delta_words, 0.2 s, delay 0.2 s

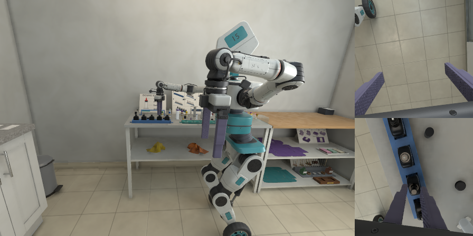R -147 378 1451, 0 100 0, 31 0 95, 27. L 117 224 494, 0 100 0, 10 0 -100, 128. Base. Camera 469, 1 28 96, 100 -4 0

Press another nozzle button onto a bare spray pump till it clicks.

R right 10 up 34 away 7 tipaway 0 L right 0 B500500500
